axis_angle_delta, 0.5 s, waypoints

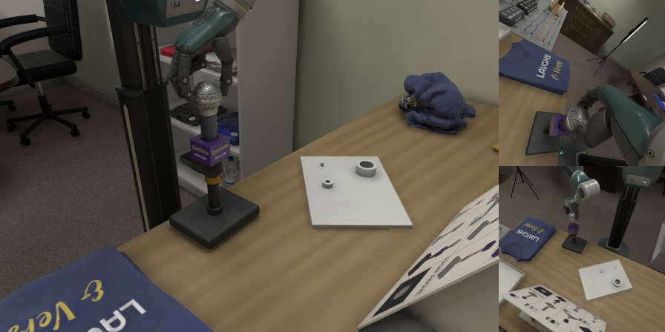R 427 -270 280, 0 -1 -100, -46 -89 0, 44, tips 13 14 124, 24 73 125, 7 73 125, -9 40 59, -21 40 53. Camera 884 -741 519, -53 68 -51, 80 61 -1

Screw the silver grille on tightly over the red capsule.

position: 0.1 0.2 -0.1; rotation: 0.01 0.00 -1.00 64.4; gripper: 2.9; thumb: 0.5 1.4 -0.2; index: -0.1 -0.8 -0.1; middle: -0.1 -0.8 -0.2; ring: -0.1 0.2 -0.2; little: 0.0 0.1 -0.1
